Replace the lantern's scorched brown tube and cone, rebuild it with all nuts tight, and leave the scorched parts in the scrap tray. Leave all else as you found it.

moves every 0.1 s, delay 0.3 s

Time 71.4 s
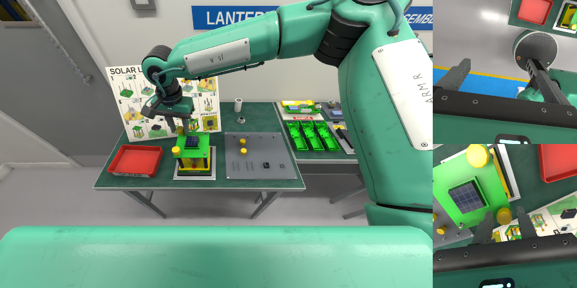C552 R469593334501600500406501535037e558514323 L385489290500600499600500500110e380477208 E500552

R501499499500438500500
R501499499500439500500
R501499499500439500500
R501499499500439500500
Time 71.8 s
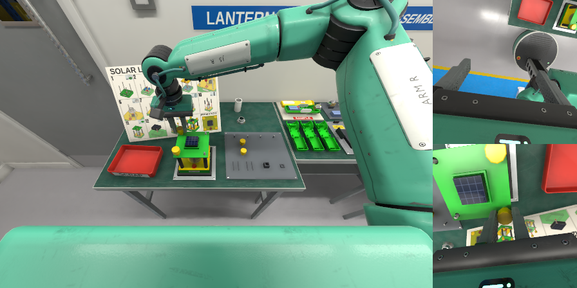C552 R469593333501600501404501471023e560520325 L385489290500600499600500500110e380477208 E500552

R501499499500439499500
R500499499500439499500e499513504
R500499499500438499500
R500499499500438500500
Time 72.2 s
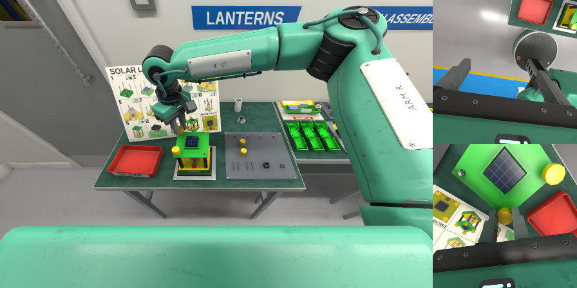C552 R469593333501600501453501412023e561526327 L385489290500600499600500500110e380477208 E500552

R501499499500439500500
R501499498500439500500e500509502
R501499498500439500500
R501499498500439500500
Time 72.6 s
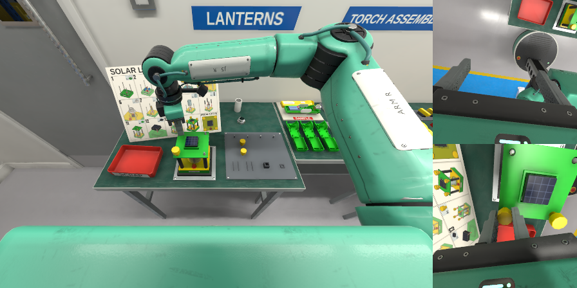C552 R469593334501600501550501413023e561533329 L385489290500600499600500500110e380477208 E500552

R501499499500439499500
R501499499500438499500
R501499499500438499500
R501499498500439499500
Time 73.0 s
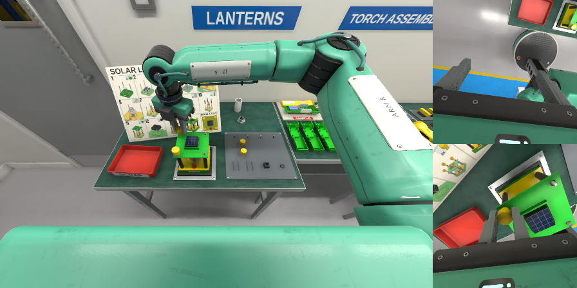C552 R469593334500600501599500484023e562537330 L385489290500600499600500500110e380477208 E500552

R501499498500439499500
R502499499500439499500e499506501
R502499499500443499500
R502499499501464499500
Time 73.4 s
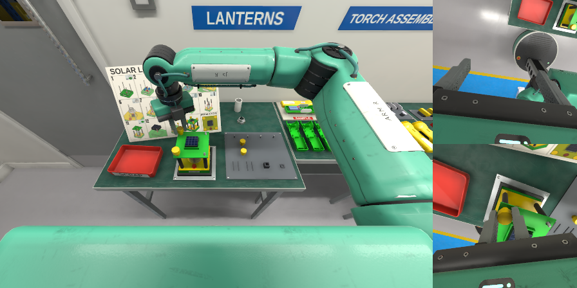C552 R469593333500600501574500568023e562541331 L385489290500600499600500500110e380477208 E500552

R501499499501486500500
hold
hold
R501499499501525500515
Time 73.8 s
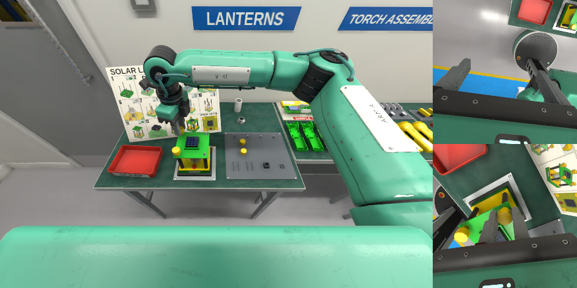C552 R469593333500600500528500596023e562543331 L385489290500600499600500500110e380478208 E500552

R501499499501550500500
R501499499500560500500e499489498
R501499499500561500500
R501499499500562500500
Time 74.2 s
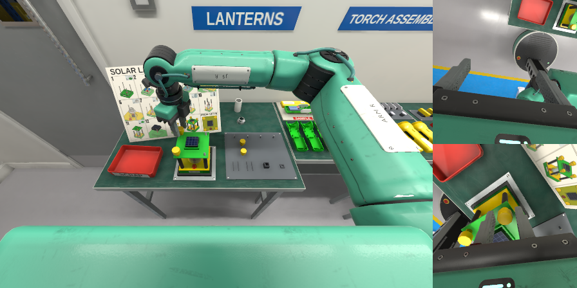C552 R469593333500600501549499587038e562542331 L385489290500600499600500500110e380478208 E500552

R501499499500561501500
R501499499501561500500
R501499499501561500500
R501499499500561501500
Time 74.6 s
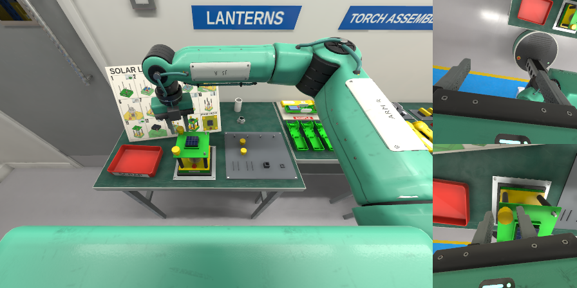C552 R469592333501600501599499516038e562538330 L385489290500600499600500500110e380477208 E500552

R501499499500561501500
R501499499500561500500
R501499499500561500500e497487497
R501499499500561501500
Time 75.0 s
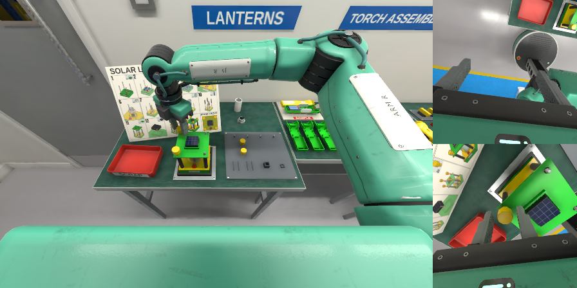C552 R469592334501600501566500425038e562533329 L385489290500600499600500500110e380477208 E500552

R501499499501562501500
R501499499500562500500
R501499499500561500500
R501499499500561500500e497485495
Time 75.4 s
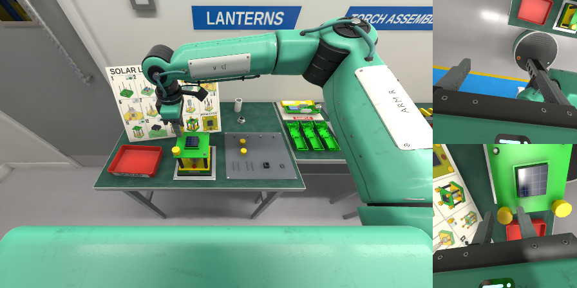C552 R469593333501600500494501400038e561529328 L385489290500600499600500500110e380477208 E500552

R501499499501561500500
R501499499501561500500
R501499498500561501500
R501499499500561501500
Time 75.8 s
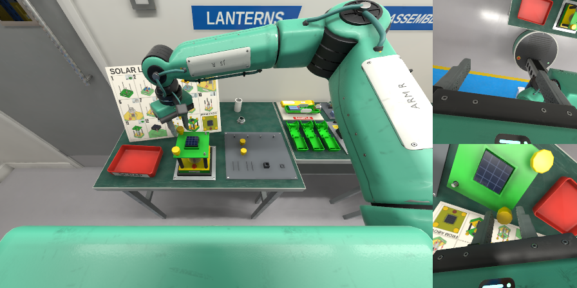C552 R469593333501600500418501443038e560524327 L385489290500600499600500500110e380477208 E500552

R501499499500553500462
R501498499500511500500
R501499499500466500500e501508504
R501499500500444500500
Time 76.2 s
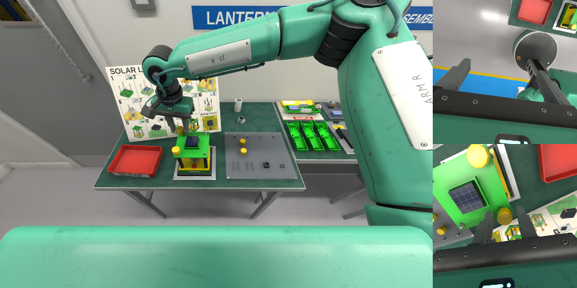C552 R469593333500600500404500528038e559517324 L385489290500600499600500500110e380477208 E500552

R501499499500439500500
R501499499500438500500
R501499499500439500500
R501499499500439500500
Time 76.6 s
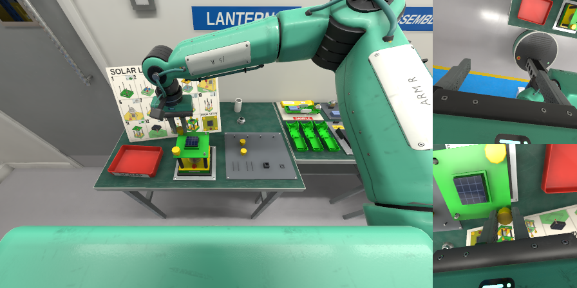C552 R469593333501600500404501471023e560521326 L385489290500600499600500500110e380477208 E500552

R501499499500439500500
R500499499500439500500
R500499499500439500500e499511503
R501499499500438500500
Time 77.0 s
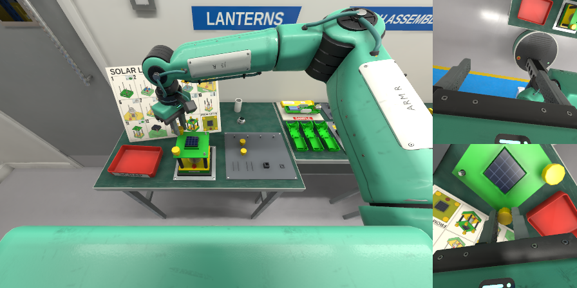C552 R469593333501600500453501412023e561526327 L385489290500600499600500500110e380478208 E500552

R501499499500438500500
R501499498500439500500
R501499498500439500500
R501499498500439500500
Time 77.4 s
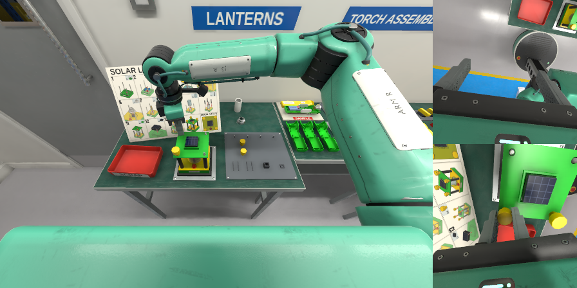C552 R469593334501600501550500413023e562533329 L385489290500600499600500500110e380478208 E500552

R501499499500439500500
R501499499500439499500
R501499499500439499500e498506501
R501499498500438500500
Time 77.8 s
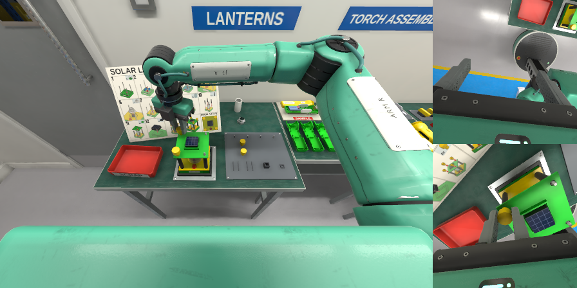C552 R469593333500600501596500474023e562536330 L385489290500600499600500500110e380478208 E500552

R501499498500438500500
R501500499500439500500
R501499499500443499500
R501498499500464499500
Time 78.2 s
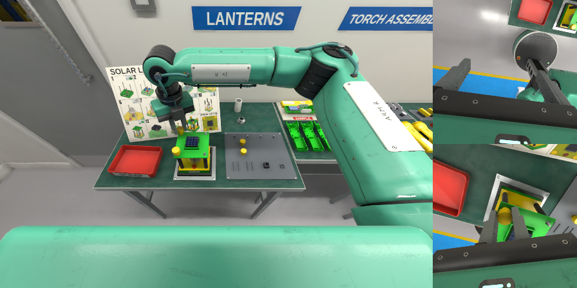C552 R469593333500600501573500568023e562541331 L385489290500600499600500500110e380478208 E500552

R501496499500486500500
R501494499
R502493499
R501495499
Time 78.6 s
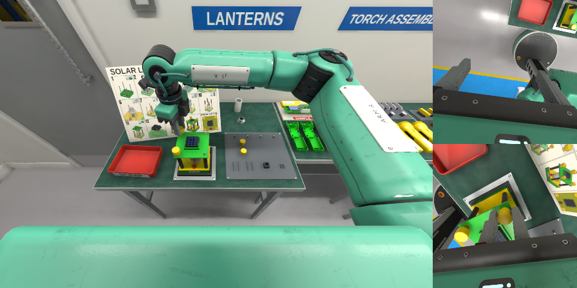C552 R469592333500600500527500596023e562543331 L385489290500600499600500500110e380478208 E500552

hold
hold
hold
R502490499501510500500
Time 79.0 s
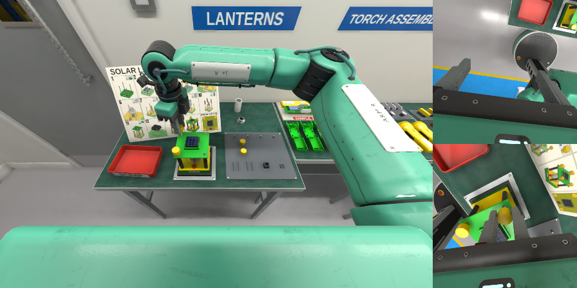C552 R469591333500600500527500596023e562542331 L385489290500600499600500500110e380478208 E500552

R505482500501521500500
R516481503500531500500
R528486505499538500500e526487497
R539492508500544500500
R545497510500549500500
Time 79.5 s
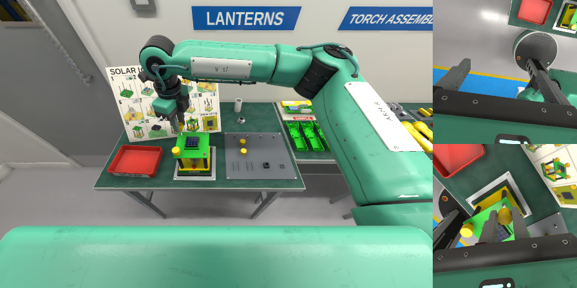C552 R469587334500600501541499591023e562539330 L385489290500600499600500500110e380477208 E500552

R547500510500551500500
R547499509500551500500
R546499509500551500500e542493488
R545501509499551500500
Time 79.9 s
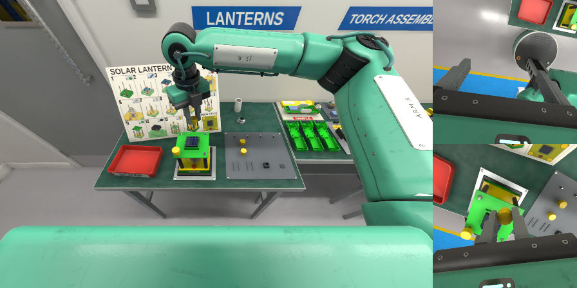C552 R486584338500600501591499541023e581535328 L385489290500600499600500500110e380477208 E500552

R543509509499551500500
R540518508500551500500
R530530506500550500500
R518538503500550500500e514511496
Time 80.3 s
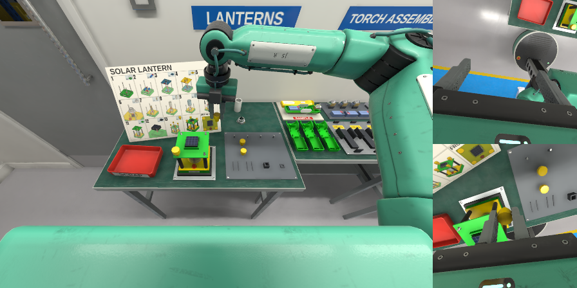C552 R503584342500600500597500477023e594533324 L385489290500600499600500500110e380478208 E500552

R508544501500551500500
R502545500500551500500
R501544499500546500500
R501541499500539500500
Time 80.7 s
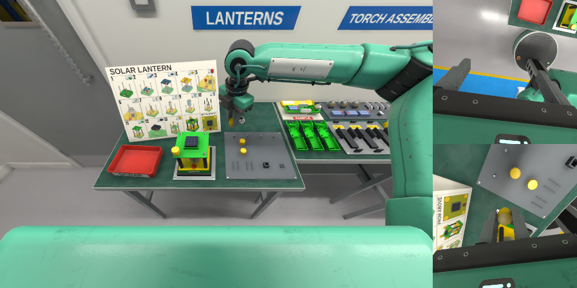C552 R516596345500600500556500417023e605536320 L385489290500600499600500500110e380477208 E500552

R501533499500524500500
R500524499
R500516499
R501511499e499504501
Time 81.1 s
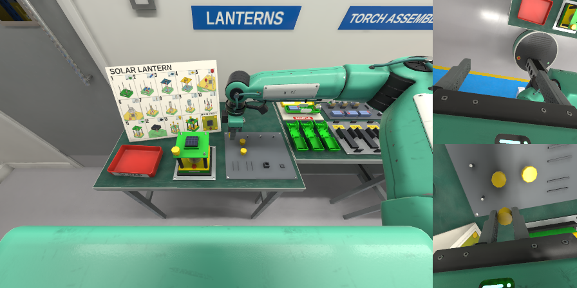C552 R516614345500600499492499400023e605544322 L385489290500600499600500500110e380477208 E500552

Re498501501
R500500499501500500515
hold
hold
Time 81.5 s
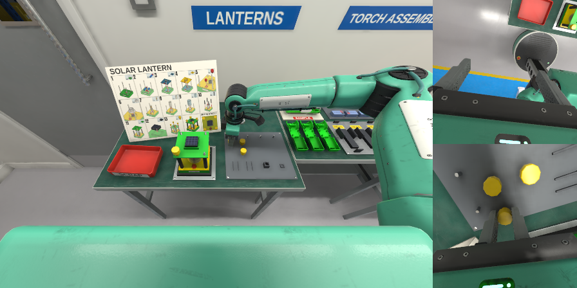C552 R516623345500600499484499401023e604548323 L385489290500600499600500500110e380478208 E500552

hold
hold
R501499499
hold
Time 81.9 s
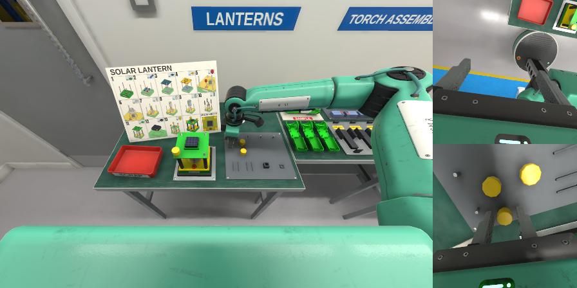C552 R516624345500600500484500401038e604549323 L385490290500600499600500500110e380478208 E500552

hold
R501490499
R501479499500501500500
R500466499500508500500
R501458499500517500500
R501451500500528501500e502472494
R500449499500536500500
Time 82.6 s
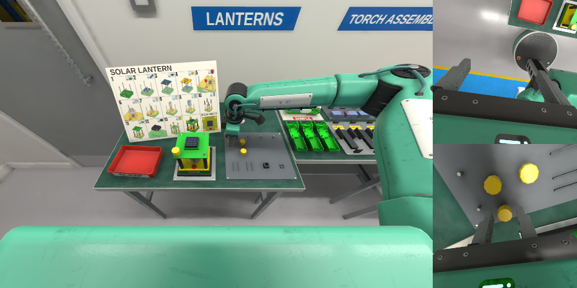C552 R516618344500600500483500402038e605545322 L385489290500600499600500500110e380478208 E500552

R495448495500540500500
R488452491500540500500
R477465483499540500500
R467478475499540500500e471474504
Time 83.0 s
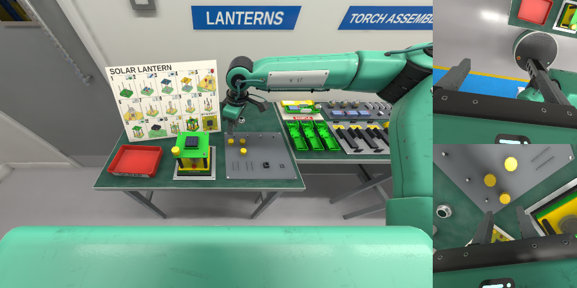C552 R516600345500600500449500414038e605535320 L385489290500600499600500500110e380477208 E500552

R461490471500541500500e465476505
R458496470500541500500e462479505
R458499469500541500500
R459499469500541500500
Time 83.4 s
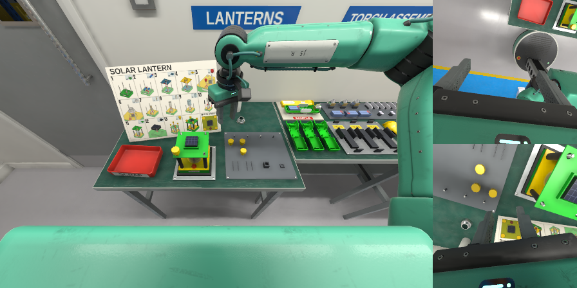C552 R505584337500600500407500464038e594521320 L385489290500600499600500500110e380478208 E500552

R459500469500540501500
R459499470500540501500
R461500472500538501500
R466503475500534500500
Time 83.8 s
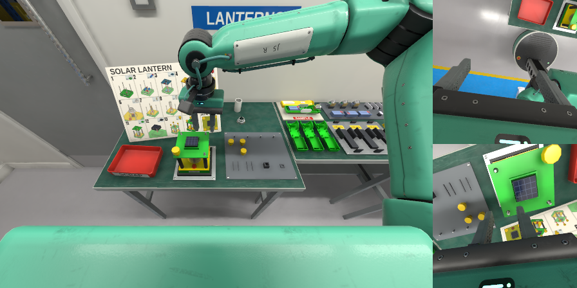C552 R489584325500600500401500516038e581514321 L385489290500600499600500500110e380477208 E500552

R478510482499522500500
R488517490500510501500
R497520496500503501500
R500518498
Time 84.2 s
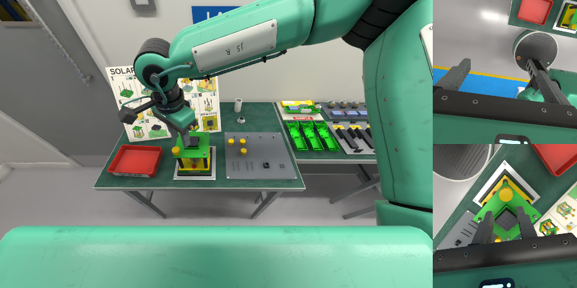C552 R472585314500600501424500565038e562507319 L385489290500600499600500500110e380477208 E500552

R501510498
hold
R501499499
hold
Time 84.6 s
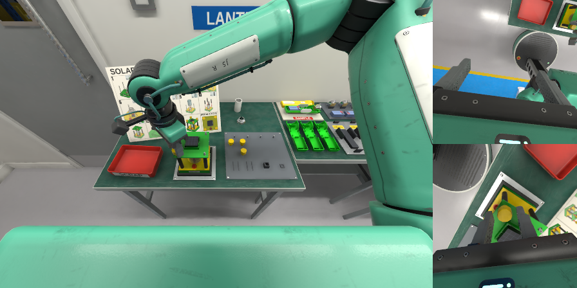C552 R469593311500600500431500572038e557510320 L385489290500600499600500500110e380477208 E500552

hold
hold
R501499500
R502499500500500500462
hold
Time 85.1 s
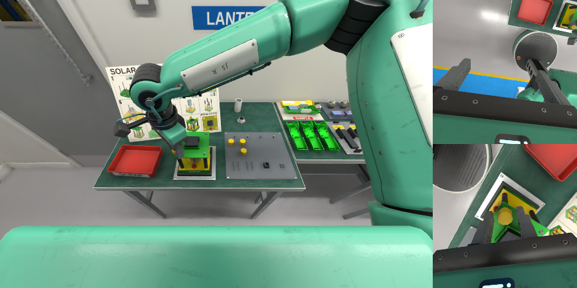C552 R469593311500600500430500572038e557510320 L385489290500600499600500500110e380477208 E500552

hold
R501499499
R501499499500496500500
R501499499500476500500
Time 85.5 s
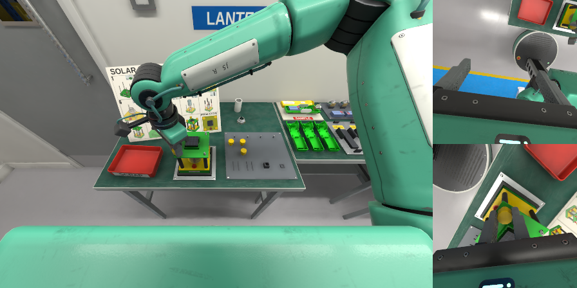C552 R469593312500600500430500572023e557510321 L385489290500600499600500500110e380477208 E500552

R501499499500453500500
R501499499500441500500
R501499499500439500500e503518508
R501499499501439500500
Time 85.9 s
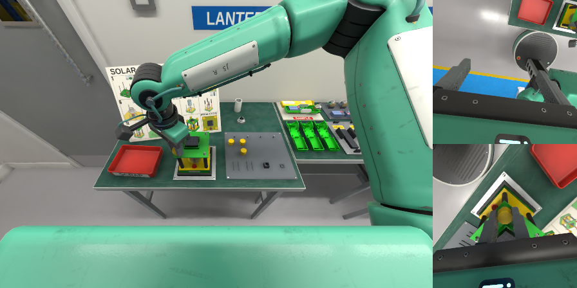C552 R469593312500600500410500544023e558513322 L385489290500600499600500500110e380477208 E500552

R501499499501439500500
R501499499500439500500
R501499499500440500500
R501499500501440500500
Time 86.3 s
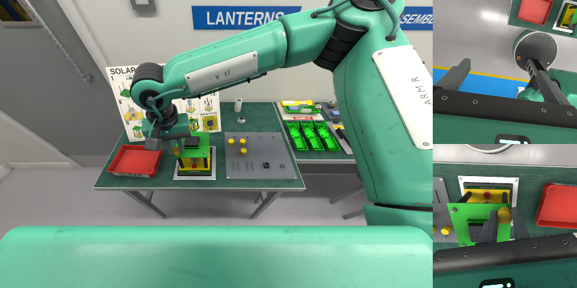C552 R469593312500600500405500468023e559519325 L385489290500600499600500500110e380477208 E500552

R501499500501439500500
R502499500501439500500
R502499499501439500500
R502499500501439500500e501511503
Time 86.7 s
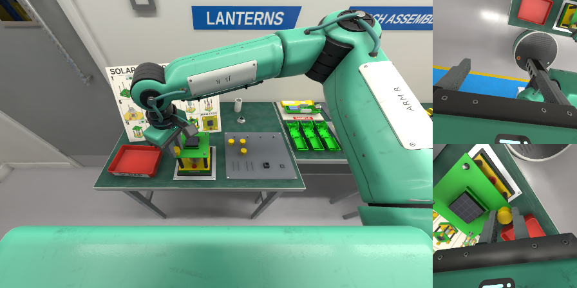C552 R469593312500600500465500406023e560527328 L385489290500600499600500500110e380477208 E500552

R501499500501440500500
R501499500501440500500
R501499499501439500500
R501499499501439500500
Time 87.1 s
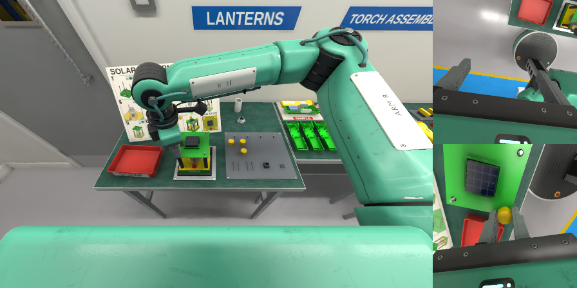C552 R469593312500600500551500414023e561533329 L385489290500600499600500500110e380477208 E500552

R501499499501439500500
R501499499501439500500
R501499499501439500500
R501499499501440500500
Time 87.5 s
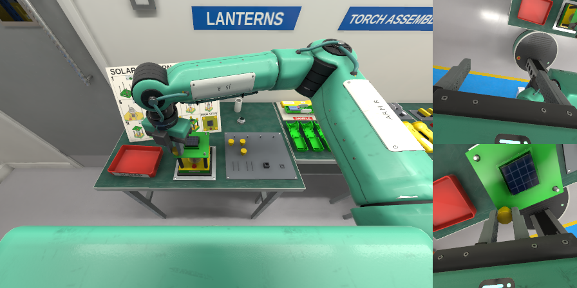C552 R469593312500600500599500485023e560538330 L385489290500600499600500500110e380477208 E500552

R501499499501440500500e501506501
R501499499501439500500
R501499499501443500500
R502499499500464500500
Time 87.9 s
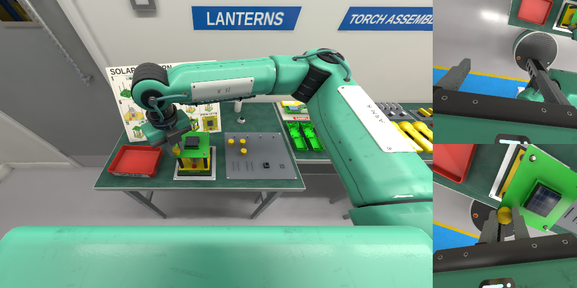C552 R469593312500600501566500575023e560543331 L385489290500600499600500500110e380477208 E500552

R502499499500486501500
hold
hold
R501499500500525500515
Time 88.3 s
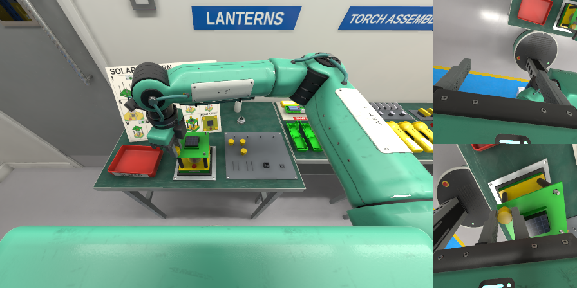C552 R469593312500600500517500599023e560545331 L385489290500600499600500500110e380477208 E500552

R501499500500550500500
R501499499500561501500
R501499498500561501500
R501499499500561500500e501489499
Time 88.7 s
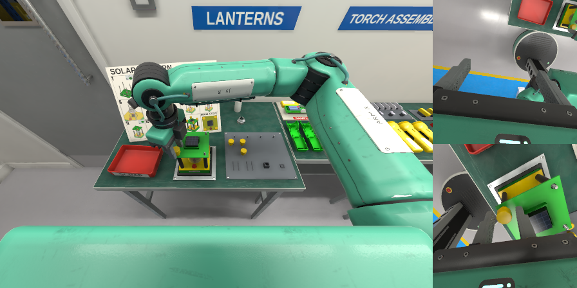C552 R469593312500600501540499592038e560545331 L385489290500600499600500500110e380477208 E500552

R500500499499561500500
R500499499500562501500
R501499499500562501500
R502499499500561500500e500489498
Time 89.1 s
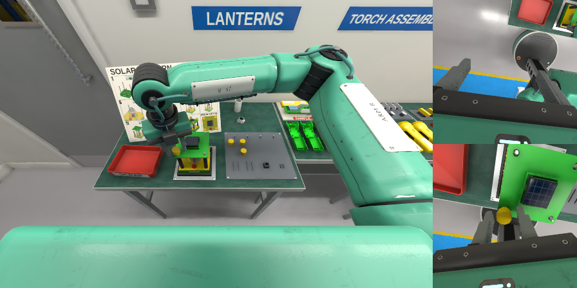C552 R469593312500600501599500515038e560540331 L385489290500600499600500500110e380478208 E500552

R501499499499561500500
R500499499500561501500
R501499499500561501500e501487497
R501499499500561500500
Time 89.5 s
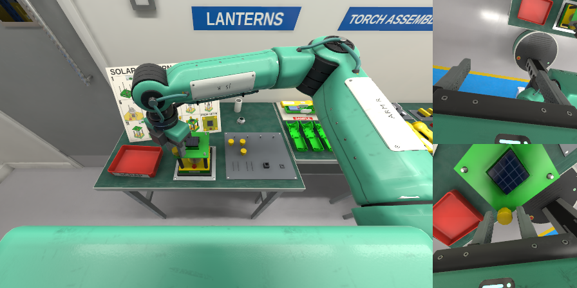C552 R469593312501600501580500441038e560537330 L385489290500600499600500500110e380478208 E500552

R501499499500562500500
R501499499500562501500
R501499499500561501500e500483495
R501499499500561500500
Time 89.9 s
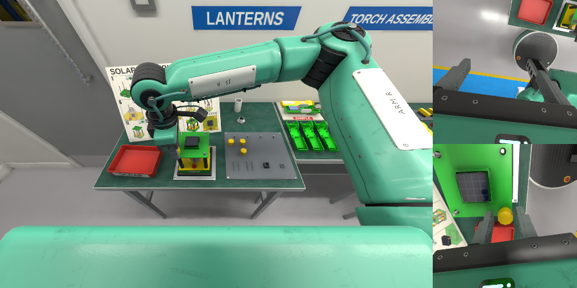C552 R469593312501600501492501400038e560530328 L385489290500600499600500500110e380477208 E500552

R501499499500561500500
R501499499499561501500
R501499499500561501500
R501499499500561500500
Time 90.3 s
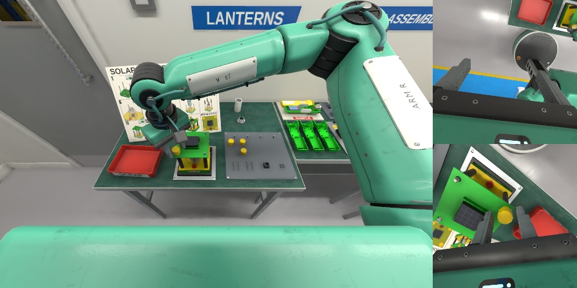C552 R469593312501600501424501435038e560524327 L385489290500600499600500500110e380477208 E500552

R501499499500561500500
R501499498499561500500e495478490
R501499498500553500462
R501499499500512500500
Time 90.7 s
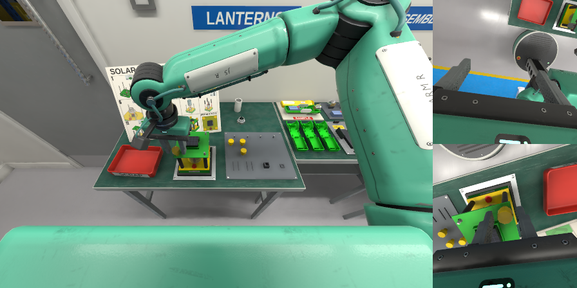C552 R469593312500600501402500519038e559517324 L385489290500600499600500500110e380477208 E500552

R501499499500466500500
R501499500500443500500
R501499500500439500500
R501499499500439500500
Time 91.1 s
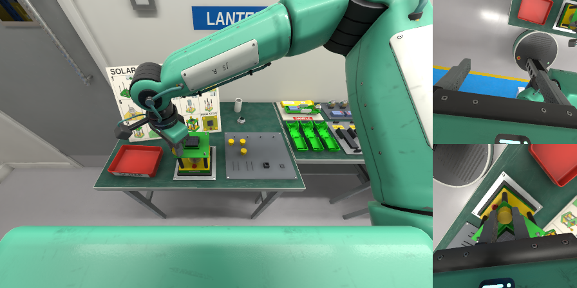C552 R469593312500600501418500558023e558510321 L385489290500600499600500500110e380477208 E500552

R501499499500438500500
R501499499500438500500
R501499499500439500500
R501499499501439500500
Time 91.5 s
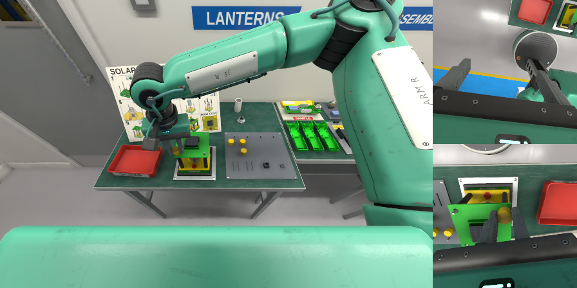C552 R469593312500600500404500472023e559519325 L385489290500600499600500500110e380477208 E500552

R502499500501439500500
R502499500501439500500e499512503
R501499500501439500500
R501499500501439500500
